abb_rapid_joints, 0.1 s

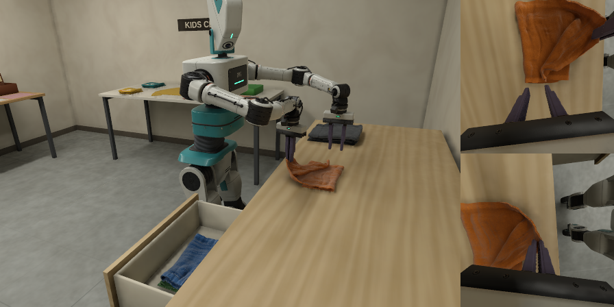R joints 76 12 -93 96 77 -86 11, 390 11 868, -1 0 -100, -96 26 1, 6. L joints 84 20 -91 65 -94 84 -45, 573 134 907, 0 0 -100, -100 -1 0, 40. Torso joints 402. Base. Camera 740 -1341 1436, -41 84 -36, 91 42 -3
T_ROB_R: MoveAbsJ [76.4,11.6,-93.0,96.1,76.6,-86.1,10.6], vmax, fine, tool0;
T_ROB_R: g_MoveTo 5.7;
T_ROB_L: MoveAbsJ [84.0,20.3,-91.2,64.5,-93.7,84.4,-45.0], vmax, fine, tool0;
T_ROB_L: g_MoveTo 40.3;
Set_torso [402.2];
Set_base [0.0,0.0,0.0];

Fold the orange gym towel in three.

T_ROB_R: MoveAbsJ [78.3,13.7,-90.9,96.1,78.7,-87.9,10.3], vmax, fine, tool0;
T_ROB_R: g_MoveTo 5.5;
